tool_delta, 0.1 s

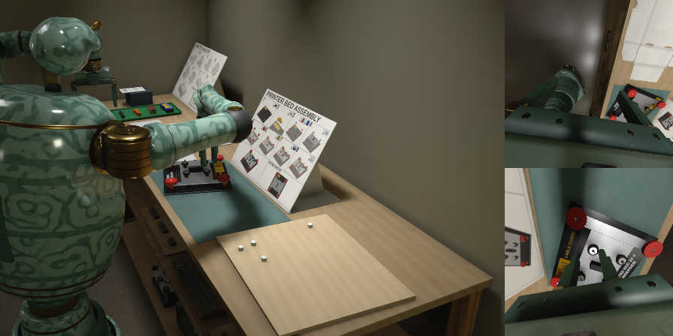R -138 638 1481, 0 100 1, -71 1 -70, 36. L -518 481 1580, 0 100 0, 94 0 34, 110. Base. Camera 720, 0 41 91, 100 -1 0

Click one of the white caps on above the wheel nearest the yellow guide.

R555496500499501500500 L500500500500500500500
